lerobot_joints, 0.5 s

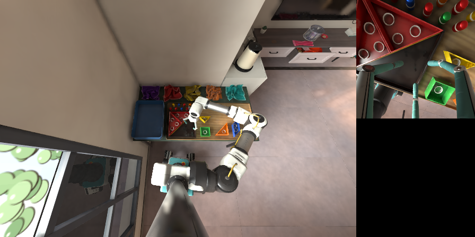R joints 83 39 -97 108 -102 80 -18, 435 -78 800, 0 0 -100, -2 -100 0, 77, tips 0 -45 199, 39 22 199, -39 23 200. Torso joints 331. Base. Camera 77 1 1830, 36 4 -93, 11 -99 0
{"j1.pos": 83.1, "j2.pos": 38.6, "j3.pos": -96.9, "j4.pos": 108.3, "j5.pos": -102.1, "j6.pos": 80.3, "j7.pos": -17.8, "grip.pos": 44, "thumb_x.pos": 0.0, "thumb_y.pos": -44.9, "thumb_z.pos": 199.2, "index_x.pos": 38.7, "index_y.pos": 22.3, "index_z.pos": 199.4, "middle_x.pos": -38.8, "middle_y.pos": 22.5, "middle_z.pos": 199.6, "t1.pos": 331.1, "forward.pos": 0.0, "left.pos": 0.0, "turn_left.pos": 0.0}

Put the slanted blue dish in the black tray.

{"j1.pos": 83.8, "j2.pos": 63.5, "j3.pos": -98.1, "j4.pos": 110.9, "j5.pos": -100.4, "j6.pos": 76.4, "j7.pos": -31.9, "grip.pos": 44, "thumb_x.pos": 0.0, "thumb_y.pos": -45.1, "thumb_z.pos": 199.2, "index_x.pos": 39.1, "index_y.pos": 22.4, "index_z.pos": 199.4, "middle_x.pos": -38.8, "middle_y.pos": 22.5, "middle_z.pos": 199.6, "t1.pos": 331.7, "forward.pos": 0.0, "left.pos": 0.3, "turn_left.pos": 0.0}
